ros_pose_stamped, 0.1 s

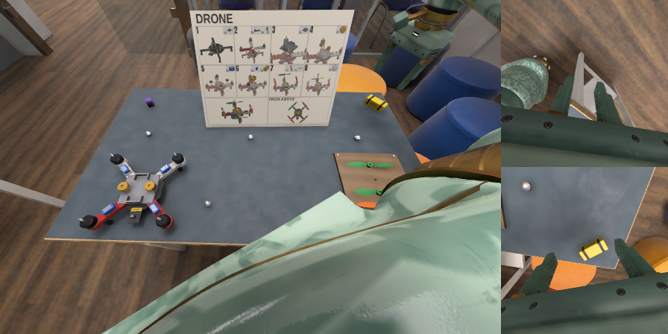R 377 -632 138, 0 2 -100, 99 -11 0, 86. L 437 519 121, 0 0 -100, 100 3 0, 31. Base. Head -29 60. Camera 149 -32 436, 44 -24 -87, -48 -88 0
right_pose: {position: {x: 0.3766, y: -0.6317, z: 0.1384}, orientation: {x: -0.745, y: -0.667, z: -0.006, w: 0.007}}
right_gripper: {position: 0.0855}
left_pose: {position: {x: 0.4373, y: 0.5191, z: 0.1212}, orientation: {x: 0.696, y: 0.718, z: 0.002, w: 0.001}}
left_gripper: {position: 0.0310}
base: {forward: 0.0000, left: 0.0000, turn_left: 0.000}
head: {pan: -0.498, tilt: 1.050}

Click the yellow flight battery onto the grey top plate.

right_pose: {position: {x: 0.3816, y: -0.6796, z: 0.0980}, orientation: {x: -0.668, y: -0.744, z: -0.003, w: 0.002}}
left_pose: {position: {x: 0.4374, y: 0.5192, z: 0.1210}, orientation: {x: 0.696, y: 0.718, z: 0.001, w: 0.001}}
base: {forward: 0.0000, left: 0.0001, turn_left: 0.000}
head: {pan: -0.496, tilt: 1.049}
